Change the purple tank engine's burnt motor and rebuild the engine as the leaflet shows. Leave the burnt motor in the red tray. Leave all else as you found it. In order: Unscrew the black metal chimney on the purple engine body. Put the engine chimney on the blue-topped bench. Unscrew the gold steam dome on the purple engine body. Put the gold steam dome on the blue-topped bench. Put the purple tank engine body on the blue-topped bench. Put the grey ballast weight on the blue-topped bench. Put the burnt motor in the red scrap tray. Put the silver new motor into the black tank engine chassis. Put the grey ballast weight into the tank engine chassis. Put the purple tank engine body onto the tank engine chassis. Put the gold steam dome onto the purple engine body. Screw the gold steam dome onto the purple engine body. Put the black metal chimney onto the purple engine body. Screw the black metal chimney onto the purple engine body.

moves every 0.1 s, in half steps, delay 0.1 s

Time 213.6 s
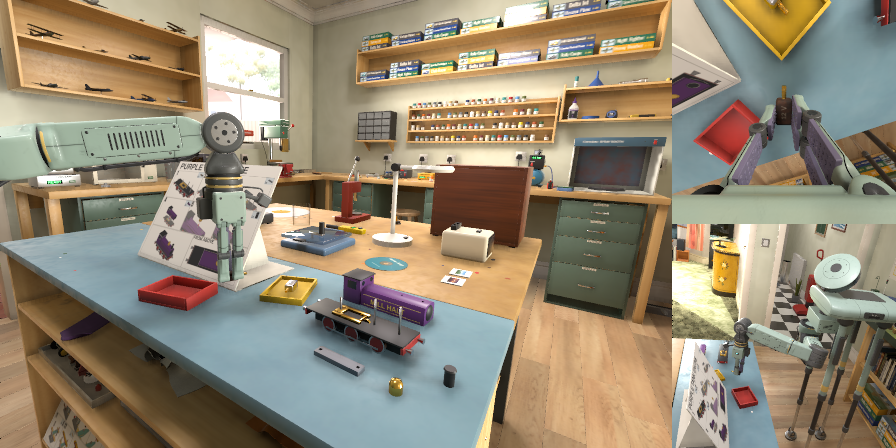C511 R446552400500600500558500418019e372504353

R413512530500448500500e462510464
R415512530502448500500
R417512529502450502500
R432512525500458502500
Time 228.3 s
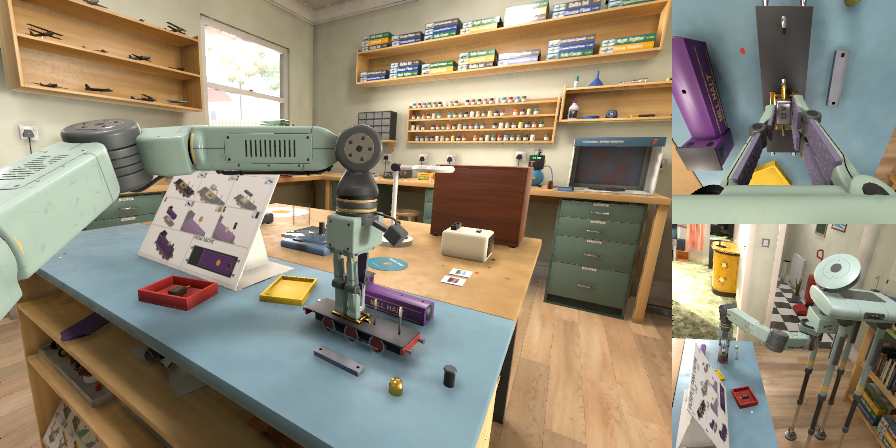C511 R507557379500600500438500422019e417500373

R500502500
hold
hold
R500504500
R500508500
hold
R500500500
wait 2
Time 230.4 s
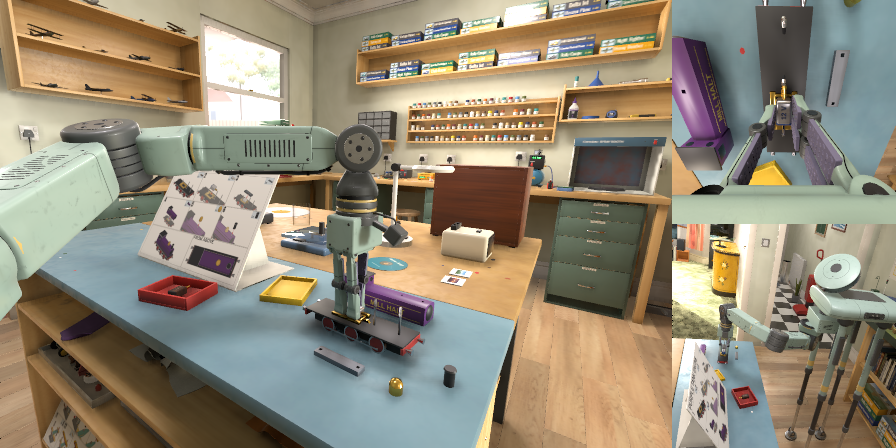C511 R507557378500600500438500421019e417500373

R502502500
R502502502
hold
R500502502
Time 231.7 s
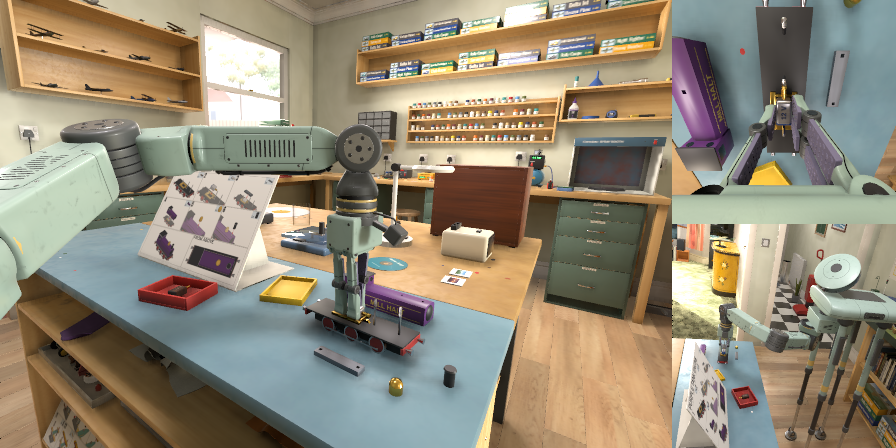C511 R507557378500600500438500421019e417500373

hold
hold
hold
hold
R500488500
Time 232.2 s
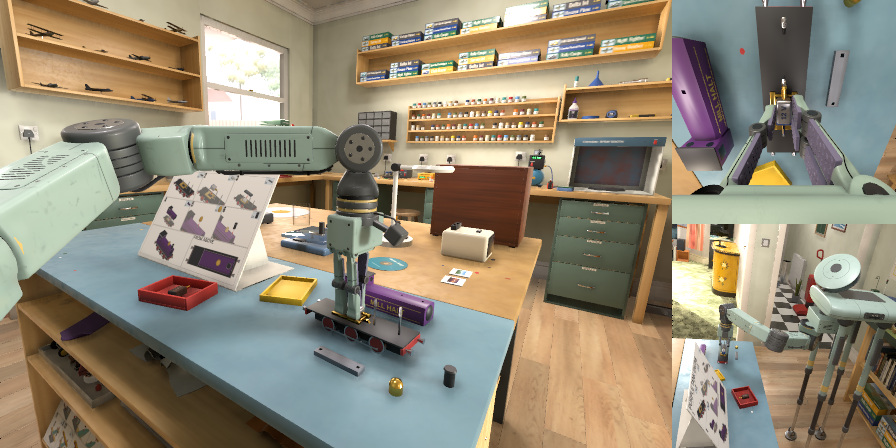C511 R507557378500600500438500422019e417500373

R500474500
R500456500
R500448500
R500456500
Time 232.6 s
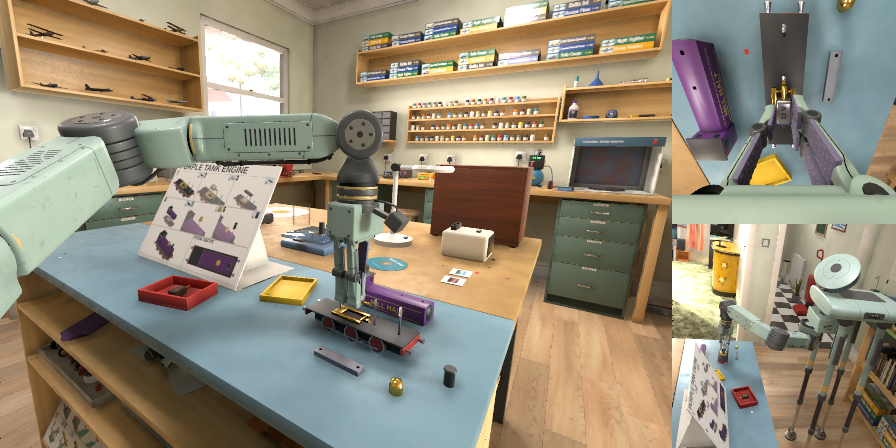C511 R507551378500600500438500421019e417498372

R500470500
R502486500
hold
R500498500
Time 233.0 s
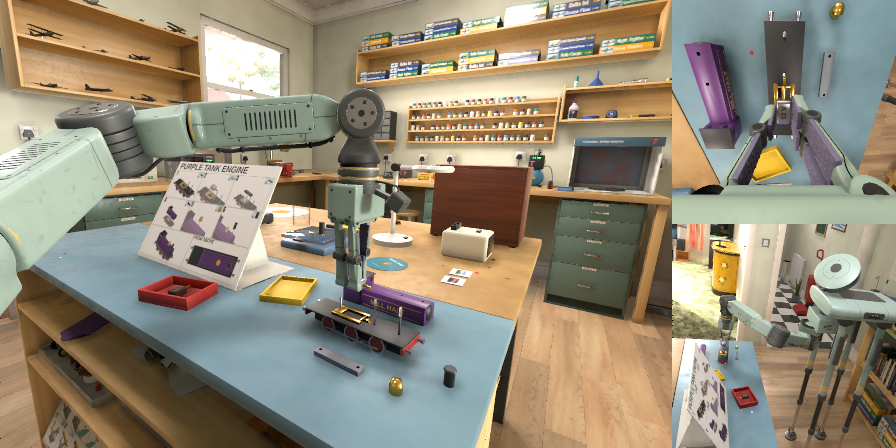C511 R507545378500600500438500422019e418495371

hold
hold
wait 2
R498512500
R498524500
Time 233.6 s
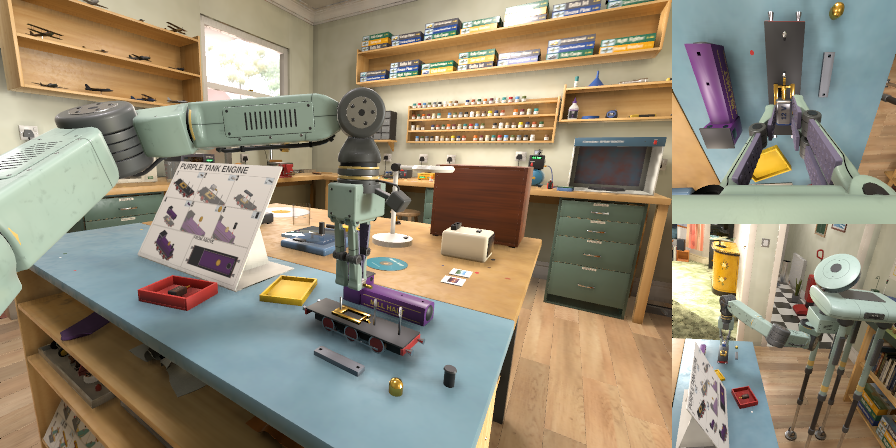C511 R507545378500600500438500422019e418495371

R498538500
R500542500
R500538500
R500524500
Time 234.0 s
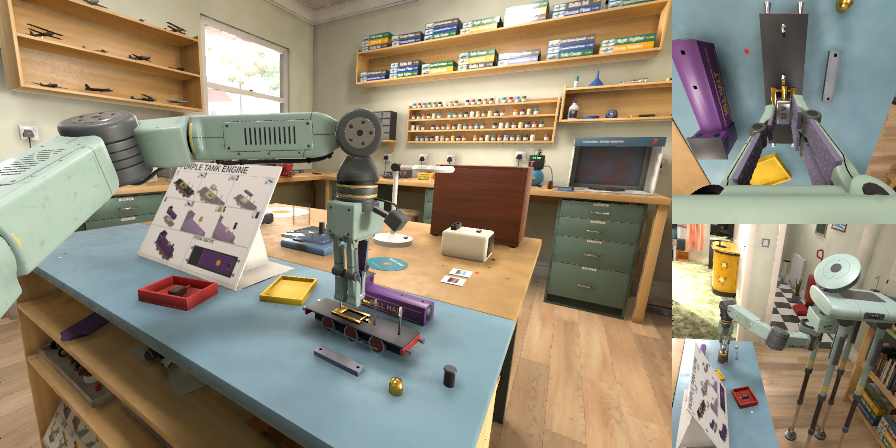C511 R507553378500600500438500421019e417498372

R500512500
hold
R500502500
hold
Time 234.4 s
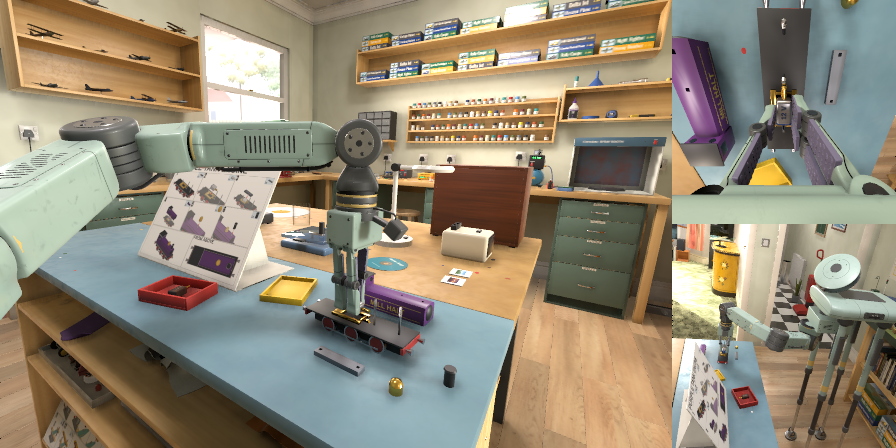C511 R507555379500600500438500422019e417499373

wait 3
R500502500
R500506500
R500508500
R500508500
R500510500
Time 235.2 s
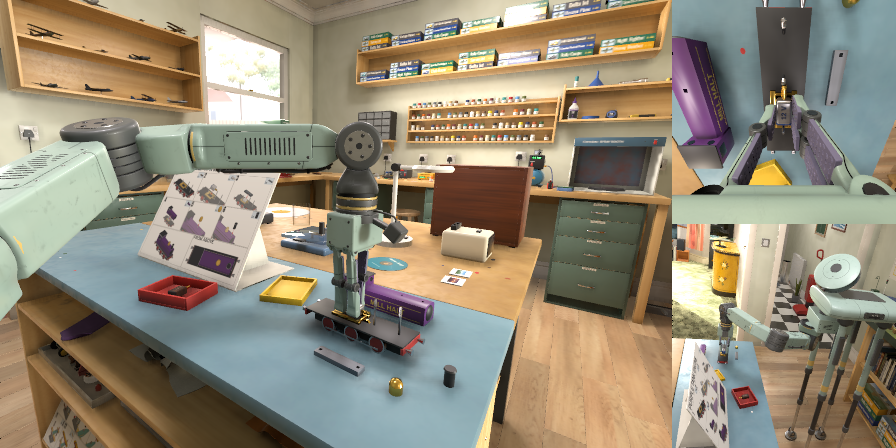C511 R507556378500600500438500422019e417500373

R500510500
R500500500
hold
hold
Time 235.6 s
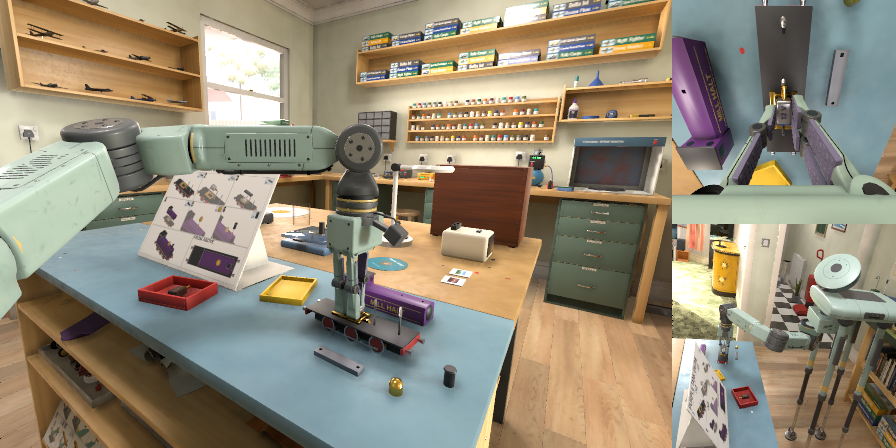C511 R507557378499600500438500422019e417500373

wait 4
R500502502
R500502500
hold
R502502498
hold
hold
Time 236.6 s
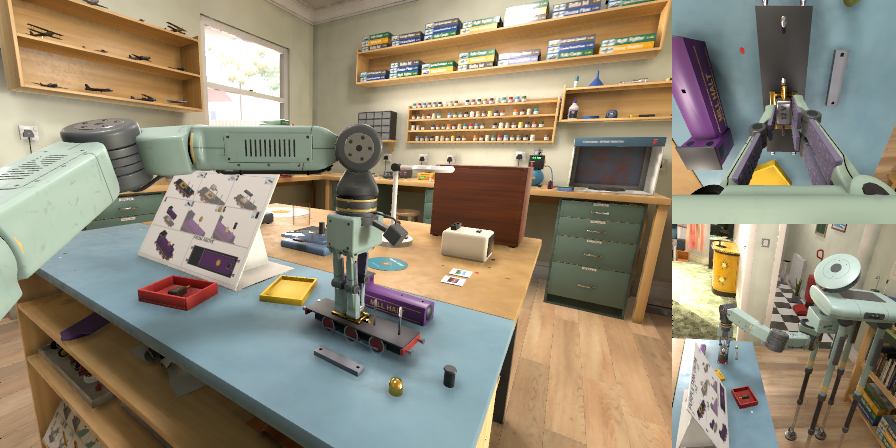C511 R507557378500600500438500422019e417500373

R500502500
hold
hold
R500504500
R500508500
R500510500
R500500500
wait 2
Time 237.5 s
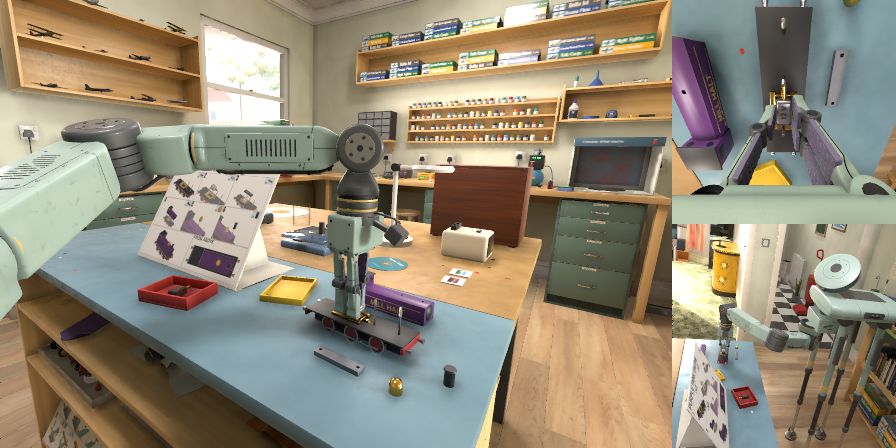C511 R507557378500600500438500422019e417500373

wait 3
R500500502
R498502502
hold
R498502498
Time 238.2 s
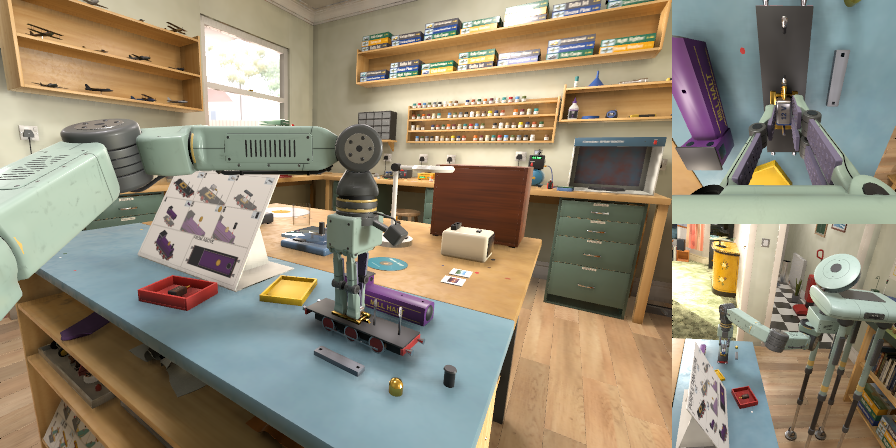C511 R507557379500600500438500422019e416500373

hold
R501500496
hold
R502500498
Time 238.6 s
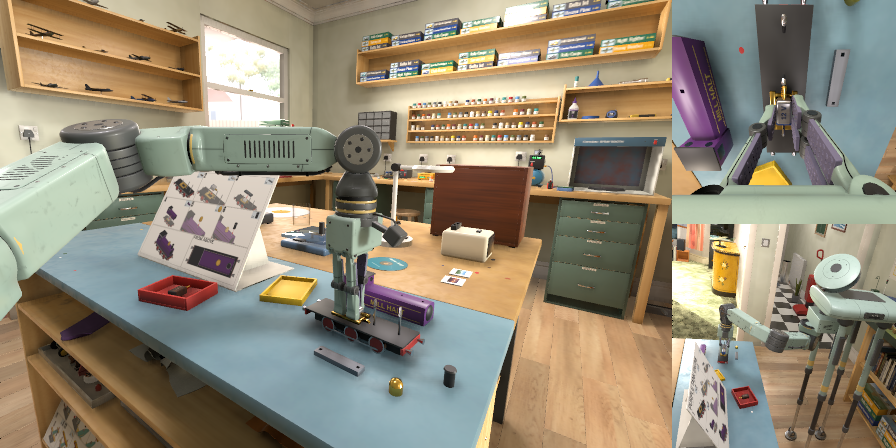C511 R507557378500600500438500421019e416500373

R504500501
hold
R502500502
hold
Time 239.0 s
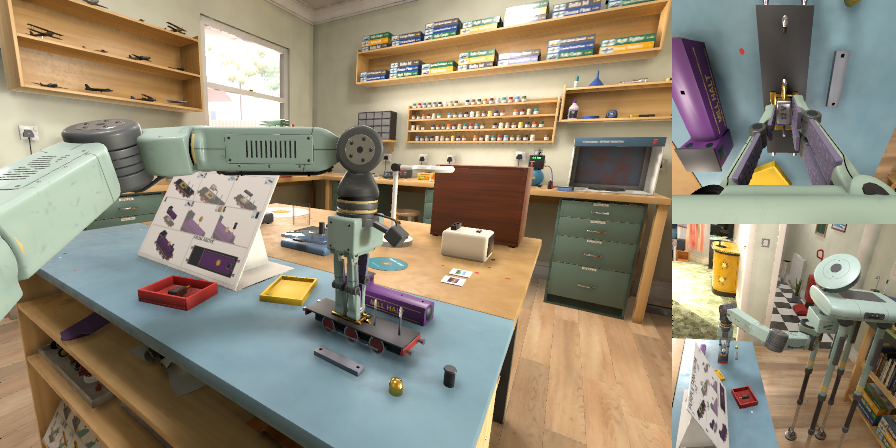C511 R507557378500600500438500422019e417500373

R500498502
hold
R498500500
hold
R500500500
hold
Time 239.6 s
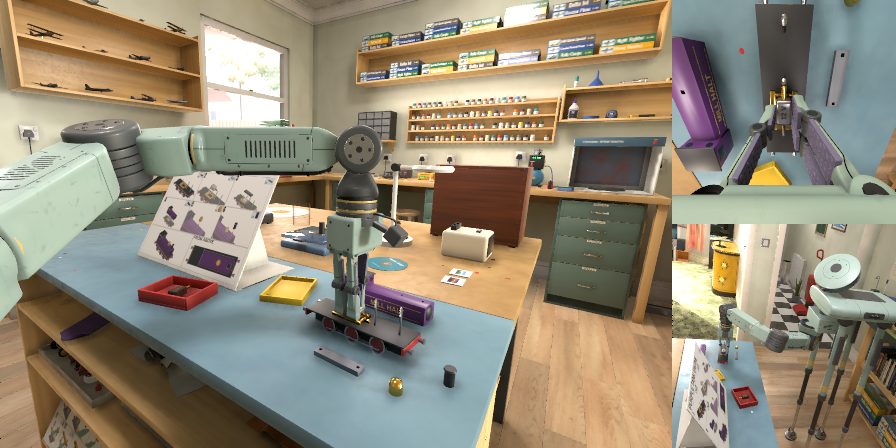C511 R507557378500600500438500422019e417500373

R500500500
R500504500
R500506500
hold
R500502500
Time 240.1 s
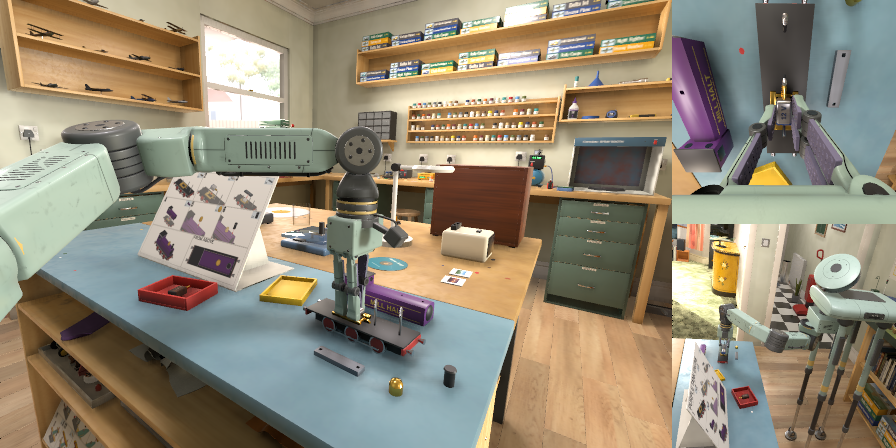C511 R507558379500600500438500422019e417501373

hold
hold
R500502500500500500515
hold
hold
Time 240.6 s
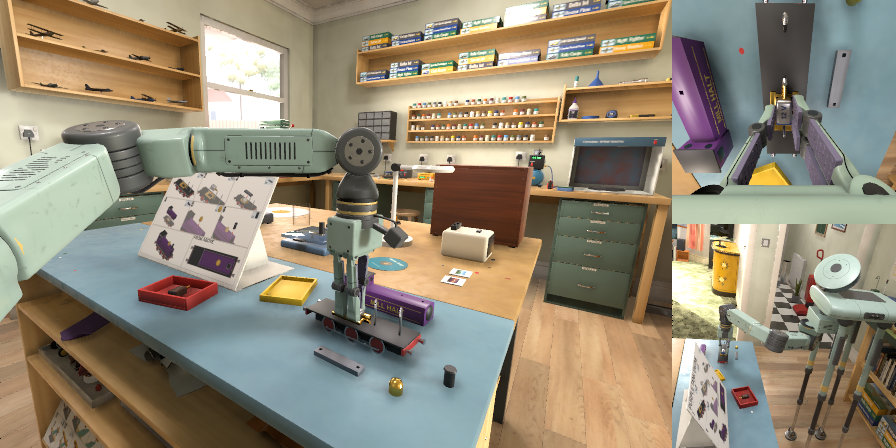C511 R507558379500600500438500421022e417501373

hold
hold
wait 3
R500492500
R500482498500500500497
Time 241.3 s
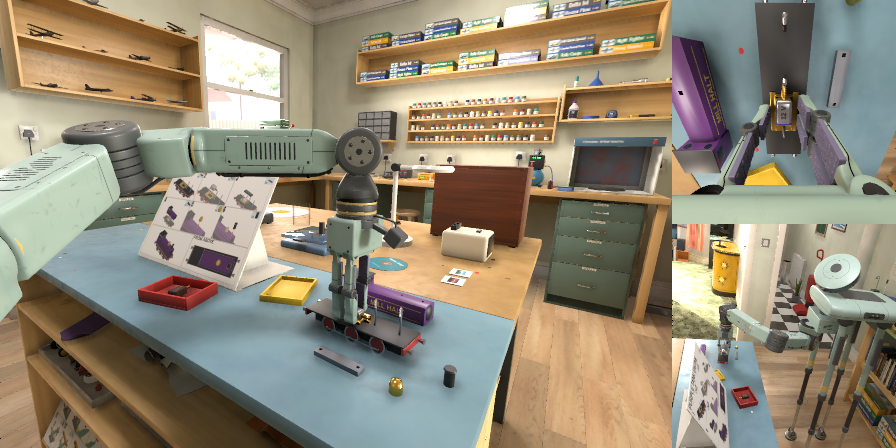C511 R507558378500600500438500422034e417501373

R499472494
R494472487
R490482467
R485496450
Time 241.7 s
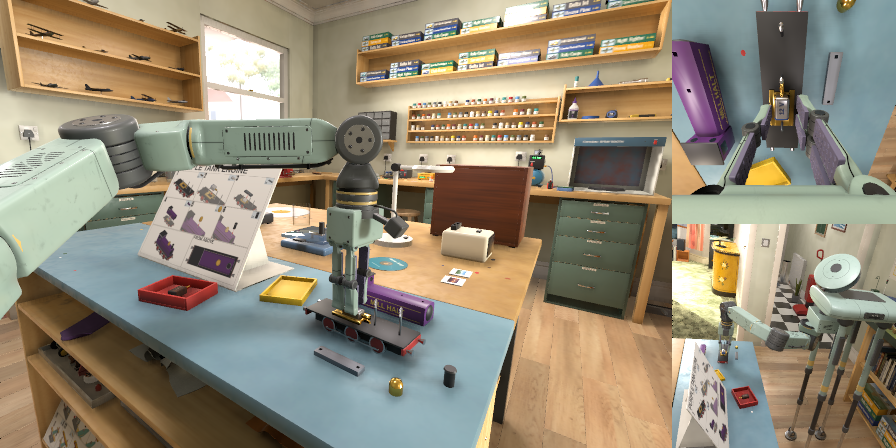C511 R507554377500600500438500422031e416499372

R484512438500498500500
R482522433
R483526442
R486526455
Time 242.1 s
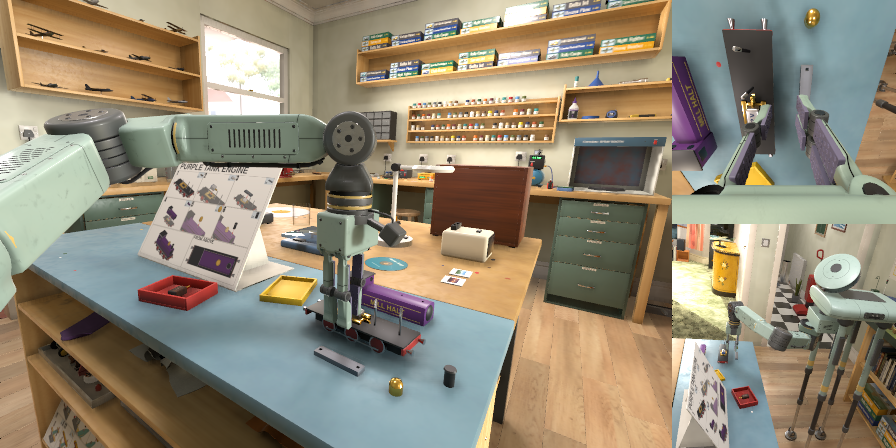C511 R503555365500600501439500421031e413497371

R491522472
R497518483
R499510494
hold
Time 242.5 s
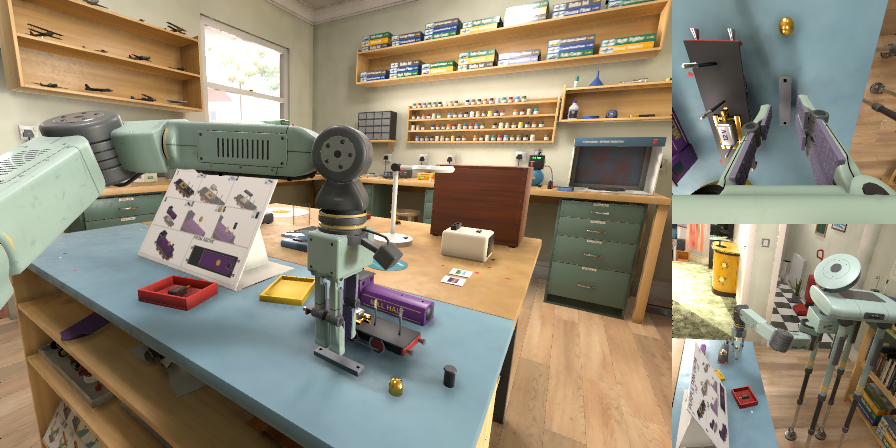C511 R501560359500600500439500421031e412498371

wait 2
R500502500500498500500
hold
R500500500
hold
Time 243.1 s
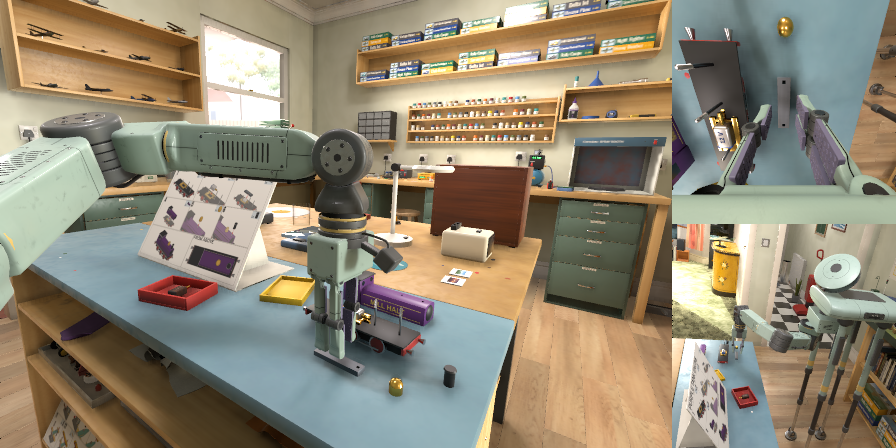C511 R501560358500600500440500420031e412498371

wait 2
R500508500
R500518500
R500526500
R500530500
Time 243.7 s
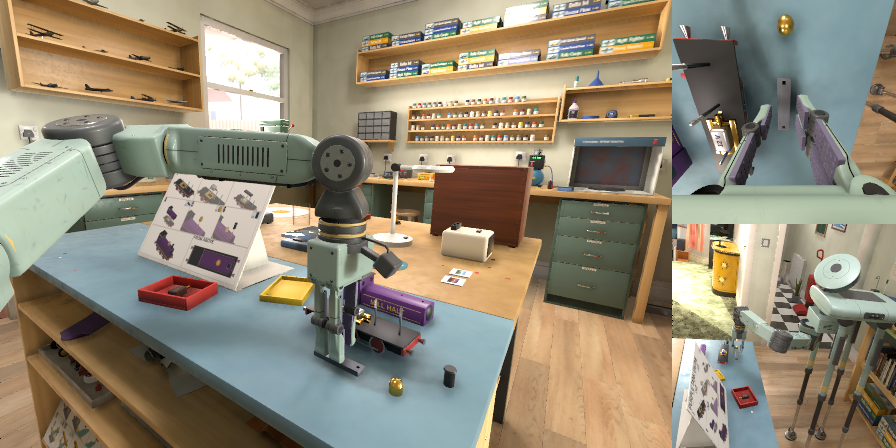C511 R501563358500600500440500420031e412500372

R500524500
R500516500
R500508500
hold
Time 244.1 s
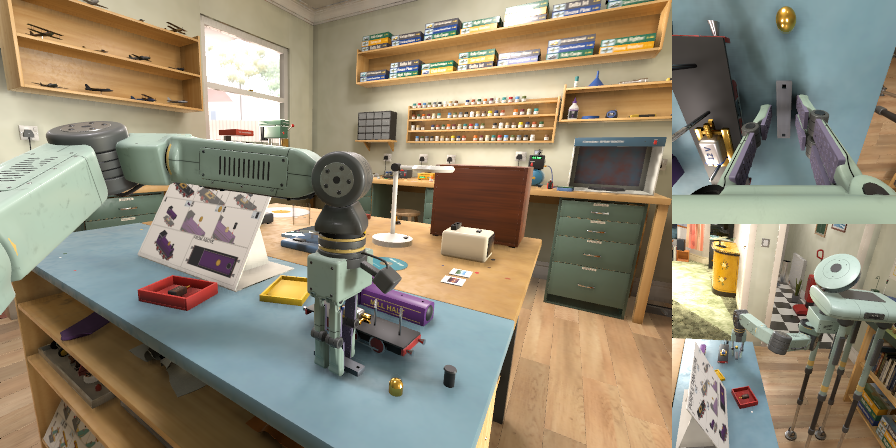C511 R501567358500600500440500420031e412501372

hold
R500500500500502500469
hold
hold
hold
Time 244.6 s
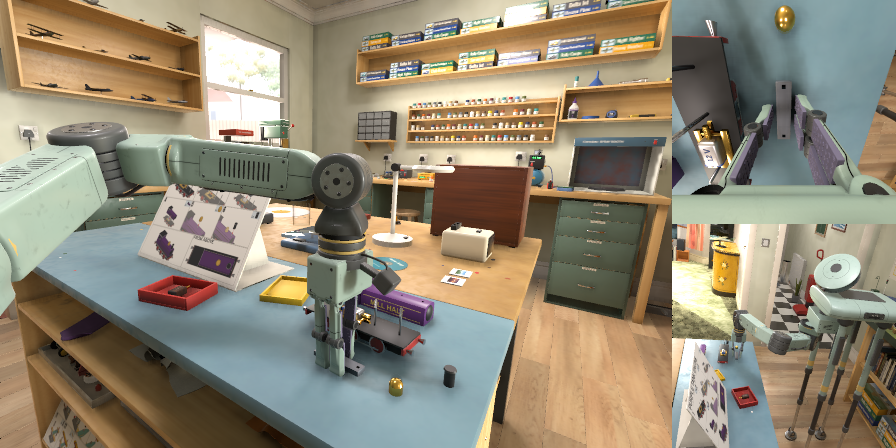C511 R501567358500600500439500421024e412502372

hold
hold
hold
hold
